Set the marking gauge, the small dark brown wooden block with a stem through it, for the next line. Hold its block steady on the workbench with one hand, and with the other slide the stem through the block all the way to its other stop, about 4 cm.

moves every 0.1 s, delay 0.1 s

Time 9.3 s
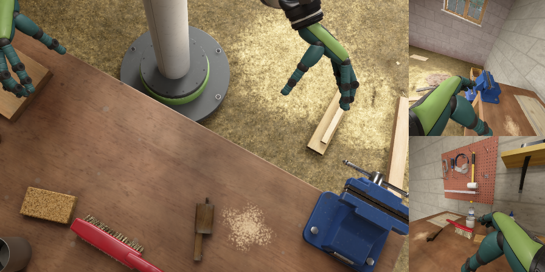C575 R427665327554569451471460413096t515488623i521606624m504606625r487607622l472604602e376706419 L558671315480556420403498523096t515512623i521394624m504394625r487393622l472396602e550714408

hold
Rt507504501i500503499m500501500
Rt537527501i501509496m500509499r500504499
Rt558557487i503525486m500522495r499513495l497504497
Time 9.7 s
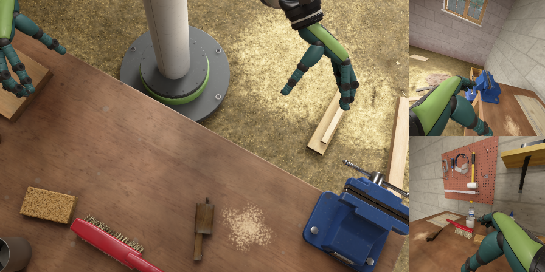C575 R427665327554569451471460413096t516489623i521606624m504606625r487607622l472604602e376706419 L558671315480556420403498523096t515512623i521394624m504394625r487393622l472396602e550714408

Rt552583467i505531479m500539482r497528485l494509493
Rt513589453i505531475m500536479r495531480l490516486
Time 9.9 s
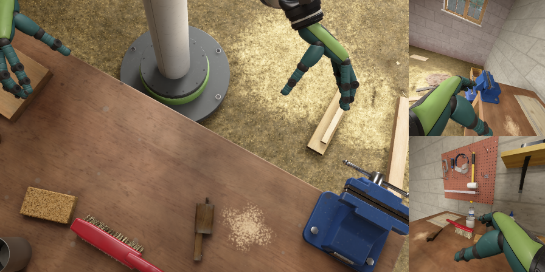C575 R427665327554569451471460413083t562523620i523621617m504621623r487615619l471605602e376706419 L558671315480556420403498523096t515512623i521394624m504394625r487393622l472396602e550714408

Rt487564462l491516485
Rt479533481i501503496m501507493r498509492l494508492
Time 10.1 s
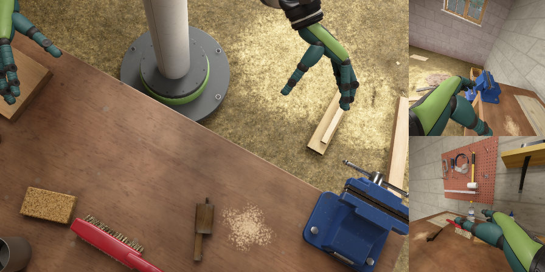C575 R427665327554569451471460413047t577582587i526640601m504647608r484637605l465614596e376706419 L558671315480556420403498523096t515512623i521394624m504394625r487393622l472396602e550714408

Rt488510495i498495505m501499501r500503497l497503497
Rt494494506i493473522m500477515r500490508l499499500
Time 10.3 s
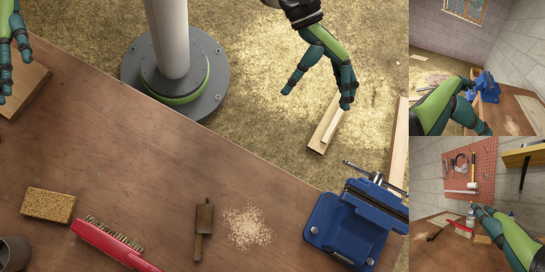C575 R427665327554569451471460413031t562600577i526641600m504651604r483642601l462618591e376706419 L558671315480556420403498523096t515512623i521394624m504394625r487393622l472396602e550714408

Rt491479512i491443526m499424516r502451520l502477512
Rt482465511i493423518m501403485r506410500l510437506
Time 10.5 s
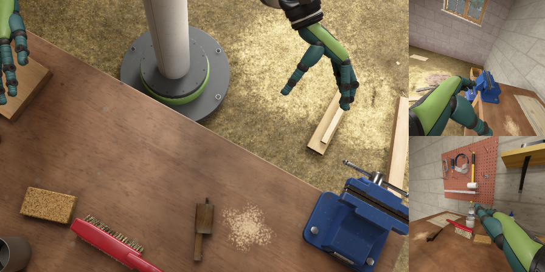C575 R427665327554569451471460413019t558598580i522625614m504638614r483637605l461617592e376706419 L558671315480556420403498523096t515512623i521394624m504394625r487393622l472396602e550714408

Rt471456500i497438506m502420458r507412462l515424477
Rt473464495r505447447l512447456
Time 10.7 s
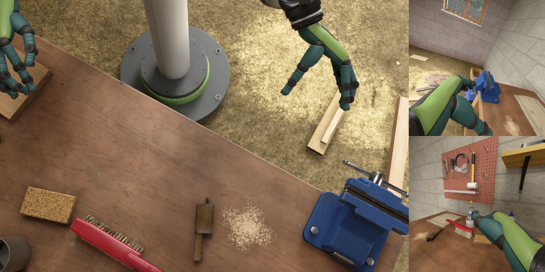C575 R427665327554569451471460413000t547576589i517571629m503563611r487572616l468574605e376706419 L558671315480556420403498523096t515512623i521394624m504394625r487393622l472396602e550714408

Rt481476493i500490498
Rt490489497i500493498m500498493l503499483
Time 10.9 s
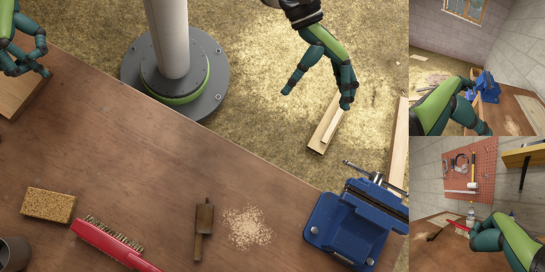C575 R427665327554569451471460413000t532556585i517554626m506545584r489541580l475540577e376706419 L558671315480556420403498523096t515512623i521394624m504394625r487393622l472396602e550714408

Rt495497496i500497499m500500494r500500496l501500495
Rt498498498i500497499
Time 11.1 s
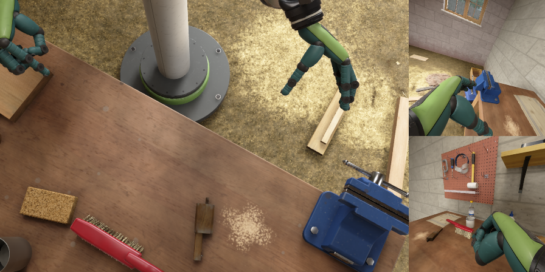C575 R427665327554569451471460413000t523546582i517551625m506543578r490540567l477539561e376706419 L558671315480556420403498523096t515512623i521394624m504394625r487393622l472396602e550714408

Rt499499499i500498499 Li501500500r500511501l500502501
Rt499499499 Li502500500m501500500r500542494l502524507
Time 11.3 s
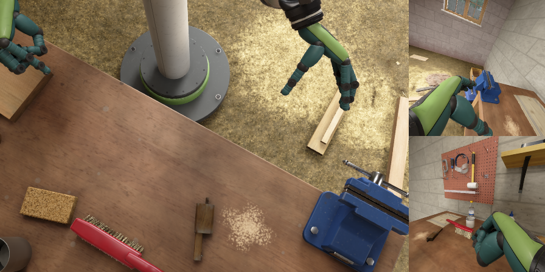C575 R427665327554569451471460413000t522545581i517549625m506544575r490540566l477539560e376706419 L558671315480556420403498523096t515512623i521394624m504394625r487393622l472396602e550714408

Ri500501500 Lm502500500r502564467l506554496
Ri500502501 Li502500500r503553448l507562468
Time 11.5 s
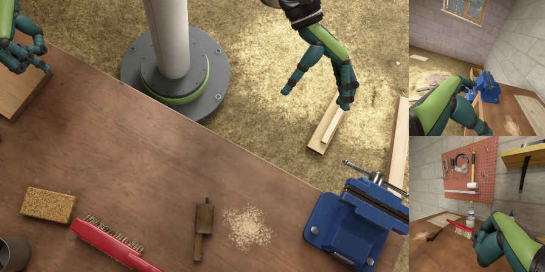C575 R427665327554569451471460413000t522544580i517546624m506544574r490540566l478539560e376706419 L558671315480556420403498523096t515512623i522395624m504394625r487408622l472401605e550714408

Ri500502501 Lr502525453l504540454
hold
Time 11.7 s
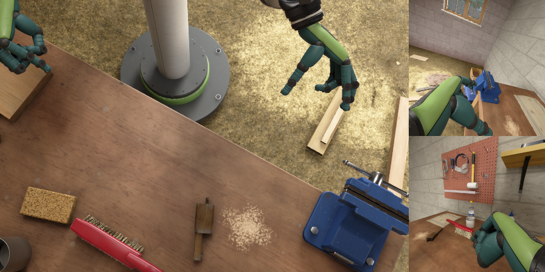C575 R427665327554569451471460413000t521544580i518546624m506544574r490540566l478539560e376706419 L558671315480556420403498523096t515512623i523395624m506394625r490460582l478458588e550714408

Lr500500492l500500485
Li500502501r500500497l501500494
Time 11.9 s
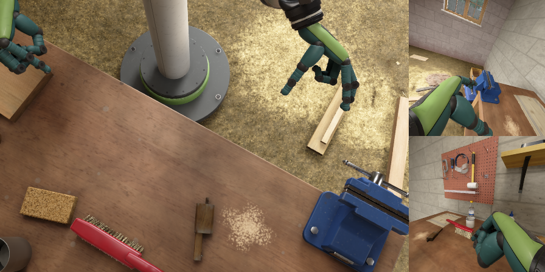C575 R427665327554569451471460413000t521544580i518548625m506544574r490540566l478539560e376706419 L558671315480556420403498523096t515512623i524395624m506394625r490460569l478461564e550714408

R501500496 L497500498t500494501i500509501m500506500l501500496
R502501491500499500500 L492501494501499500500t500489501i500514501m500512500
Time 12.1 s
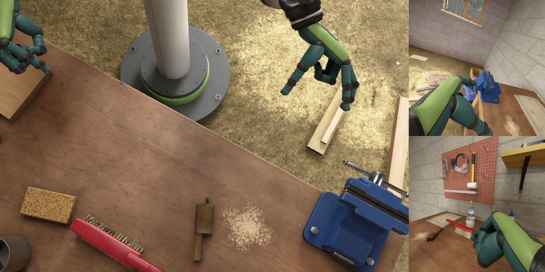C575 R427665327554569451471460413000t521544580i518548625m506544574r490540566l478539560e376706419 L558671315480556420403498523096t515512623i524395625m506394625r490460567l478461562e550714407

R503503480501498500500 L483502487503499499500t500489501i500512500m500512500
R505505468502497499500 L473503481505498499500t500488500i500510499m500512500
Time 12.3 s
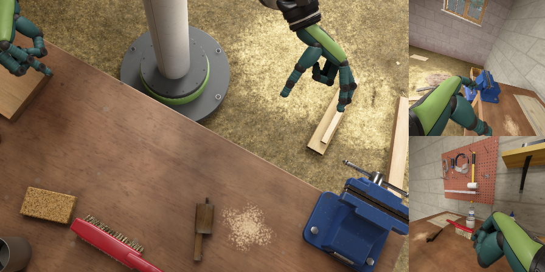C575 R428666324554569452472460413000t521544580i518548625m506544574r490540566l478539560e376705416 L556671313480557421403498522085t515504624i524406626m506402625r490460566l479461560e549714404

R508507460502496499500 L466504475506497498500t500487500i500504500m500512500
R509508455502495499500 L461505471507497498500t500494500i500505500m500506500e482492461
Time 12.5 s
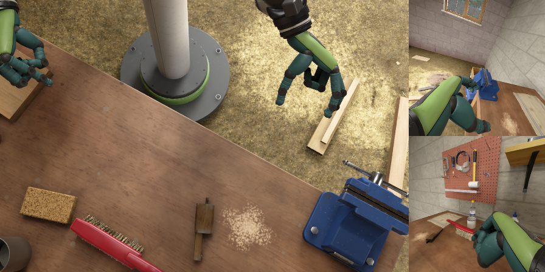C575 R429667316556569454474462411000t521544580i518548625m506544574r490540566l478539560e378704410 L550672309482561423402498521073t515498624i524412625m506409625r490460566l479461560e545713396

R510509453502495499500 L459506470507498498500t500494500i500504500m500505500
R511510452502496499500 L460508470507497498500t500495500r500500499
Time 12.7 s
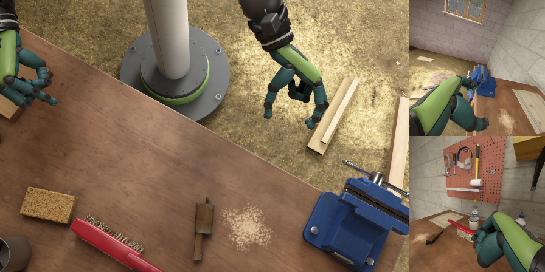C575 R432669307558570458477464410000t521544580i518548625m506544574r490540566l478539560e380701404 L541673302485565426402499518064t515493624i524413625m506414625r490460566l479461560e541711388

R512511452502496499500 L460510470507497498500t501482499i499508500m500508499r500500497l500500498
R513512453502495498500 L461511469507497498500t500497500i500502500m500502500r500500499l501500500
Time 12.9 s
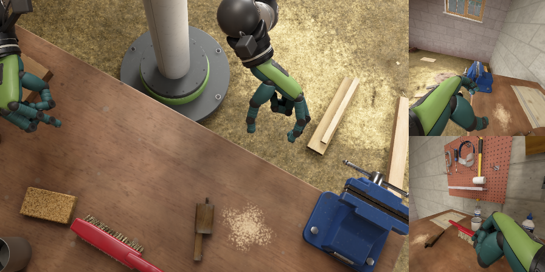C575 R434671296560570461480466408000t521544580i518548625m506544574r490540566l478539560e383698397 L533676296488569429401499515059t515490624i524416625m506415625r490460566l479461560e534709381

R514515456502495498500 L463514470507498498500t500503500i500499500r500500501e475487475
R515517457502496499500e507481473 L463516471507498498500i501497500l500500501
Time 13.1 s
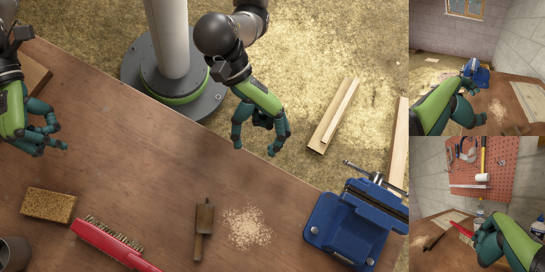C575 R437674287562570465483468407000t521544580i518548625m506544574r490540566l478539560e386695391 L525679289491573433401500513049t516483624i523419625m506419625r490460565l479461559e528706375

R517520459502496499500e501477474 L466519471507497498500i500498500
R519523461502496499500e501474474 L467523470507497498500
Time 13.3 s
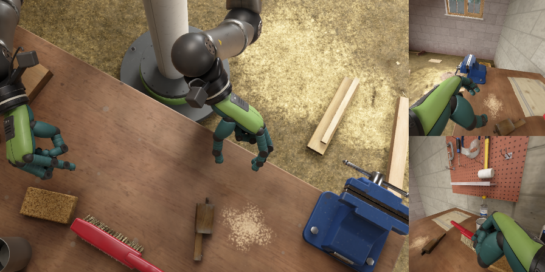C575 R440677280563570467485469406000t521544580i518548625m506544574r490540566l478539560e386693388 L519682284493576435401501512056t515488624i524417625m506417625r490460566l479461560e526704373

R521528467502496499500e510481478 L471528472507498498500
R523531473502496499500 L475532474507497498500
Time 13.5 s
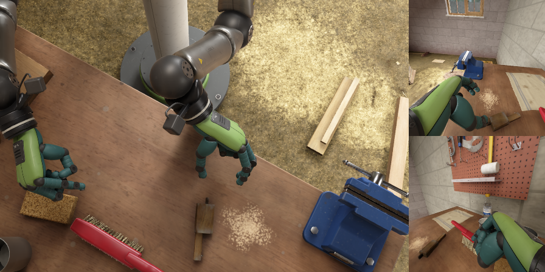C575 R445683270565570471489471405000t521544580i518548625m506544574r490540566l478539560e388685380 L511688276497580441400502509057t515490624i524417625m506417625r490460566l478461560e518700368

R523533482502496499500 L481533478506497498500
R519529492501497499500 L489531483505498498500
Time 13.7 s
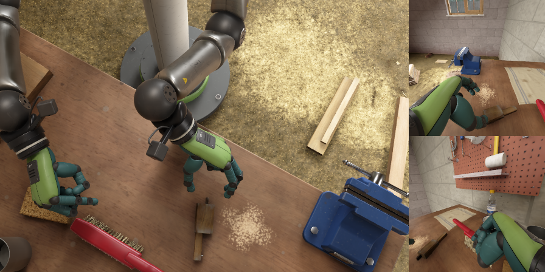C575 R450690265567570475492473404000t521544580i518548625m506544574r490540566l478539560e393684377 L506696271499584445400503506058t515490624i523417625m506417625r490460566l478461560e513698365

R515523499501498500500 L494524489504499499500
R510515501501498500500 L497516494503499500500
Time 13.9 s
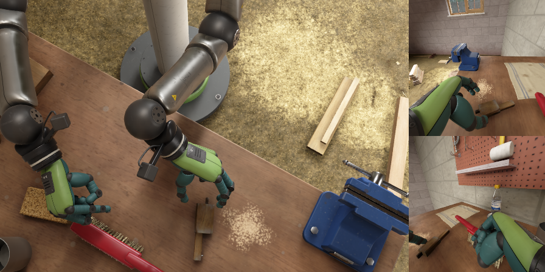C575 R453695264568570477494474404000t521544580i518548625m506544574r490540566l478539560e394684377 L505701268501585447400504505058t515490624i523417625m506417625r490460566l478461560e512697365

R505507501 L500508498
R502503501
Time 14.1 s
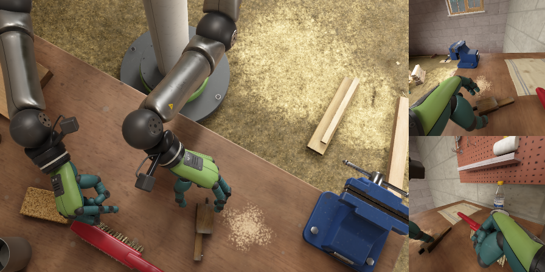C575 R456699264568570478495474403000t521544580i518548625m506544574r490540566l478539560e396685377 L504705267502586450400504504058t515490624i523417625m506417625r490460566l478461560e511696364

L500501500
hold
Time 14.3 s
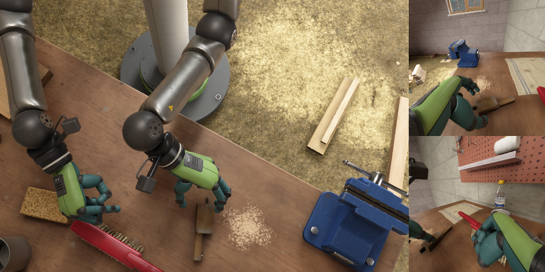C575 R456699264568570478495474403000t521544580i518548625m506544574r490540566l478539560e396685377 L504706267501586450400504504058t515490624i523417625m506417625r490460566l478461560e511696364

hold
L501502498
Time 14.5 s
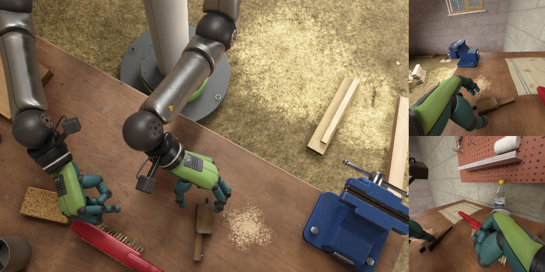C575 R456699264568570478495474403000t521544580i518548625m506544574r490540566l478539560e396685377 L504706267501586450400504504058t515490624i523417625m506417625r490460566l478461560e511696364

L503507496500501500500
L504513493
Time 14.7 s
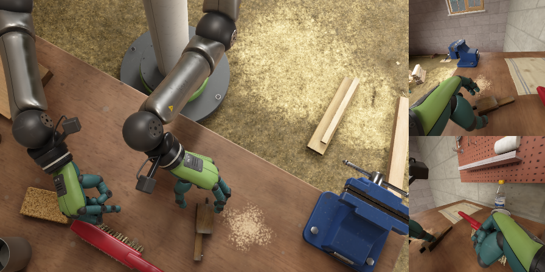C575 R456699264568570478495474403000t521544580i518548625m506544574r490540566l478539560e396685377 L504706267501586450400504504058t515490624i523417625m506417625r490460566l478461560e511696364

L504518491
L503518490
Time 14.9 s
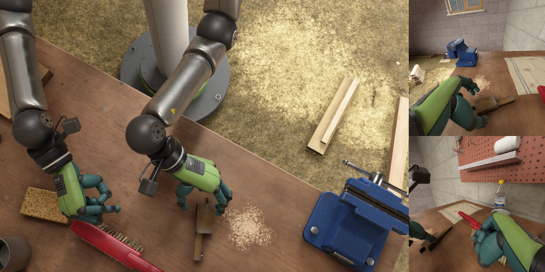C575 R456699264568570478495474403000t521544580i518548625m506544574r490540566l478539560e396685377 L505710265501586450400504505058t515490624i523417625m506417625r490460566l478461560e511697364

L502516491t500499500i500501500m500501500
L501513492t500493500i500506500m500506500
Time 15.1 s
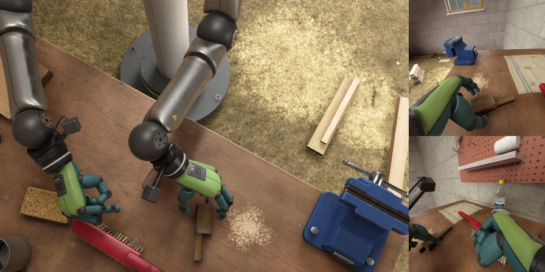C575 R456699264568570478495474403000t521544580i518548625m506544574r490540566l478539560e396685377 L506713263501586450400504505058t515490624i523417625m506417625r490460566l478461560e511696364

L500511494t500487500i500512500m500512500
L500508495i500512500m500512500
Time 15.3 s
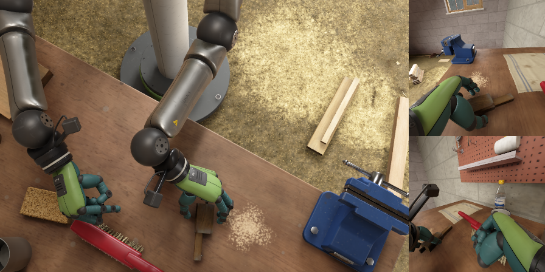C575 R456699264568570478495474403000t521544580i518548625m506544574r490540566l478539560e396685377 L506717261501586450400504505051t515486624i523420625m506420625r490460566l478461560e511696363

L500504497t500489500i500511500m500511500
L500502499t500498499i500500499m500500499r500500499
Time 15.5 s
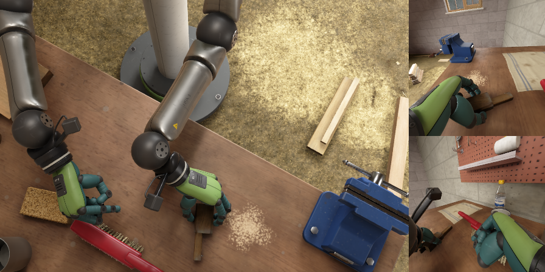C575 R456699264568570478495474403000t521544580i518548625m506544574r490540566l478539560e396685377 L506718260501586450400504505038t515480625i524427625m506427626r490460566l478461560e511695363

Lt501482496i499506499m500506497r500500497l501499498
Lt503468489i498513496m500513494
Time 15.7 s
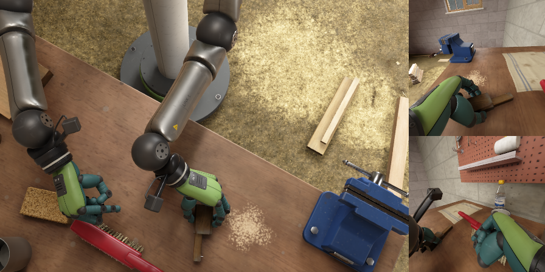C575 R456699264568570478495474403000t521544580i518548625m506544574r490540566l478539560e396685377 L506718260501586450400504505037t515480625i524428626m506428626r490460566l478461560e511695363

Lt503464487i498517496m500516494r500500497l501499497
Lt504463486i498520495m499519493r500500497
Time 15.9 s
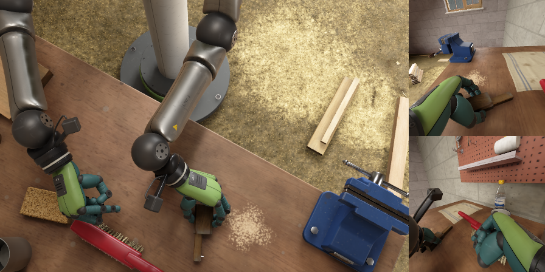C575 R456699264568570478495474403000t521544580i518548625m506544574r490540566l478539560e396685377 L506718260501586450400504505036t515478624i523427625m506427625r490460564l479460558e511695363

R500500500 L500501500m499520493l500500498
Lr500500497l500500498
Ll500500498
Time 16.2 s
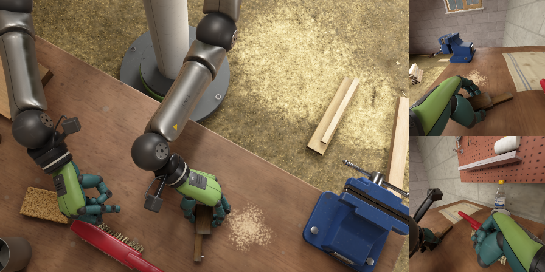C575 R456699264568570478495474403000t521544580i518548625m506544574r490540566l478539560e396685377 L506718260501586450400504505034t516477624i523428625m506428625r490460560l479460555e511695363

Lt503463486r500499497l500499498
R501501500 L500500500500501500500
R502501500 L501499501500503500500r500499497l500499498
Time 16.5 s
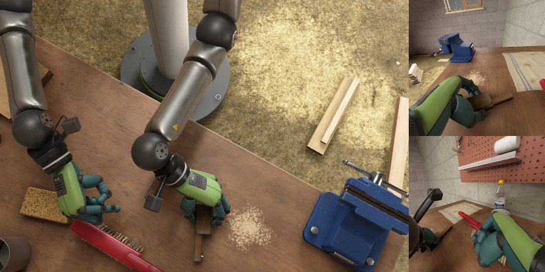C575 R456699264568570478495474403000t521544580i518548625m506544574r490540566l478539560e396685377 L506718260501586450400504506035t515477624i523428625m506428625r490459559l478459554e511696363

R505503500 L501498504500507500500e515506504
R508504500 L501497507500511500500e525509505
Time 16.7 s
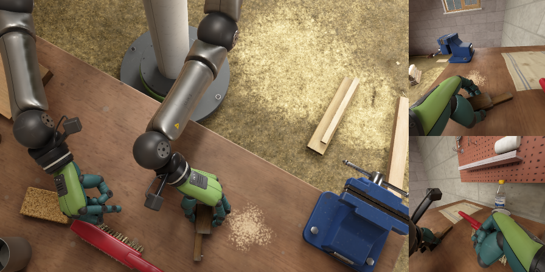C575 R457700264568570478495474403000t521544580i518548625m506544574r490540566l478539560e397685377 L506718261498586450401504510035t515477624i523428625m506428625r490459557l478459553e514697364

R510505500 L503498508500514500500r500499499l500499498e532510507
R511506500 L503499510500516500500e537510509
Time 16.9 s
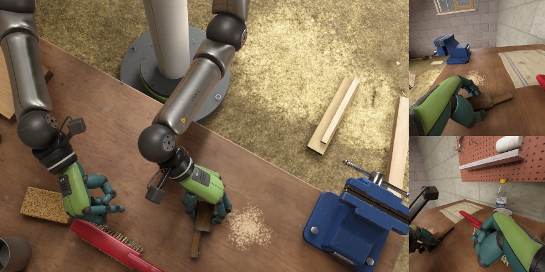C575 R459700264568570478496475403000t521544580i518548625m506544574r490540566l478539560e397686377 L506718262495586450402504517034t515477624i523428625m506428625r490459557l478459552e517698365

R512507500 L503499512500518500500e537509512
R512507500 L503499513500518500500r500498499e528511516
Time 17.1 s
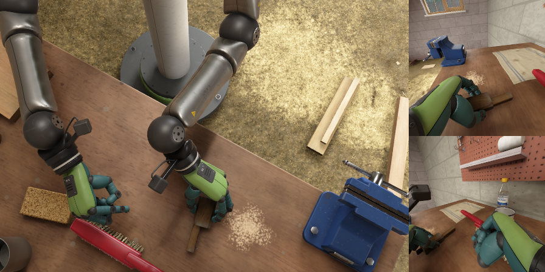C575 R461702264568570478496474403000t521544580i518548625m506544574r490540566l478539560e399686377 L507717264489586451405504530034t515477624i523428625m506428625r490458556l478458551e525700367

R511507500 L503500512500518500500e522511518
R511507501 L503500511500518500500
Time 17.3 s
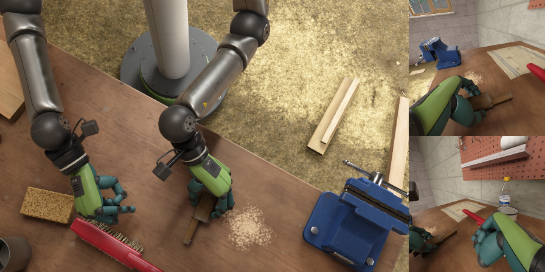C575 R464704264568570478496475403000t521544580i518548625m506544574r490540566l478539560e402686377 L507717268481587454411504545034t515477624i523428625m506428625r490457556l478458551e533704373

R512507501 L504500511500518500500
R511508501 L503500512500518500500
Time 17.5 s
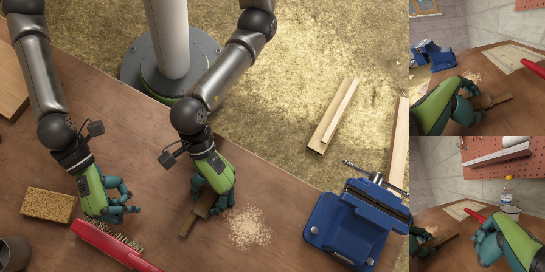C575 R467705265568570478496474403000t521544580i518548625m506544574r490540566l478539560e403687377 L507717270475587457418504557034t515477624i523428625m506428625r490457556l478458551e539705376

R510508502 L503501511500517500500
R510508502 L503501511500517500500
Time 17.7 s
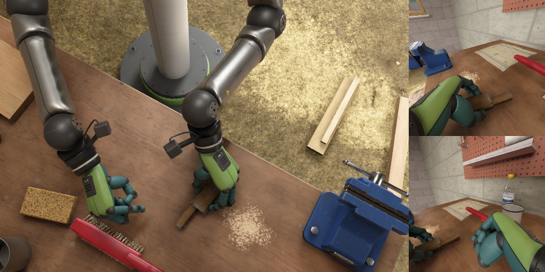C575 R468707265568570478496475403000t521544580i518548625m506544574r490540566l478539560e404687377 L507717272471587460424504565034t515477624i523428625m506428625r490457556l478458551e542705377

R510508502 L503502511500517500500
R510508502e503500500 L502502511500517500500
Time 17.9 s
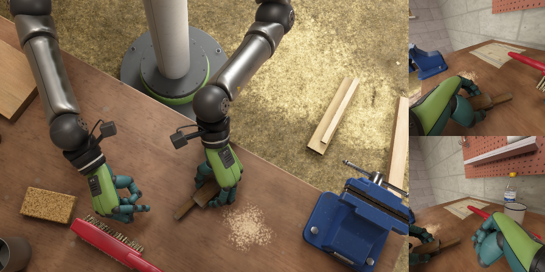C575 R471709266568570478496474403000t521544580i518548625m506544574r490540566l478539560e406688377 L508717276465587465436505576034t515477624i523428625m506428625r490457556l478458551e550705381

R509508503e500499499 L502503509500516500500
R507507502e499499499 L502504507500513500500
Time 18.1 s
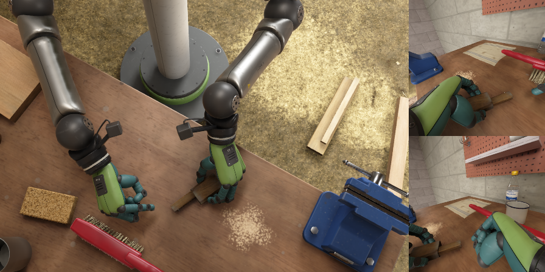C575 R473710266568570478496474403000t521544580i518548625m506544574r490540566l478539560e407688377 L508718277461587468443505582034t516477624i523428625m506428625r490457556l478458551e553705383

R505506502e499500500 L502504505500509500500
R503503501 L501505504501506500500
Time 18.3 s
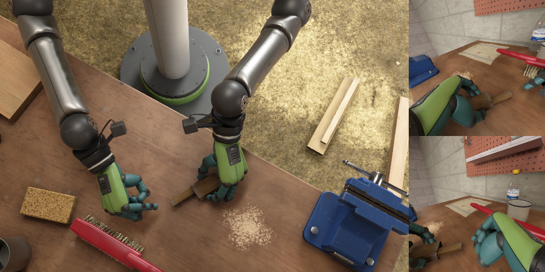C575 R475712267568570478495474403000t521544580i518548625m506544574r490540566l478539560e406688377 L508718279458586472452505587034t517477624i523427625m506428625r490457556l478458551e558703384

R501501501 L501505502501503500500
R501501500
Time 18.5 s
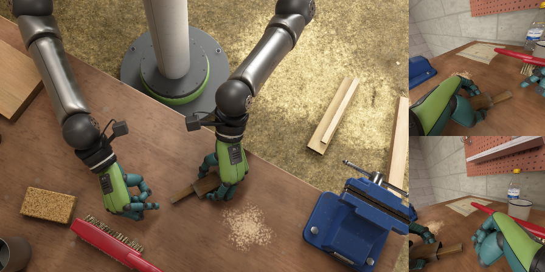C575 R475712267568570478495474403000t521544580i518548625m506544574r490540566l478539560e406688377 L508718279457586473454505589034t517477624i523427625m506428625r490457556l478458551e559703384

hold
Lt500463485
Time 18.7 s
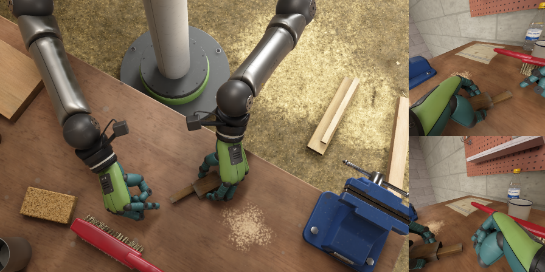C575 R475713267568570478495474403000t521544580i518548625m506544574r490540566l478539560e407688377 L508718279457586473454505589034t517477624i523427625m506428625r490457556l478458551e560703385

hold
R500502500
R501507501500499500500
R505513503
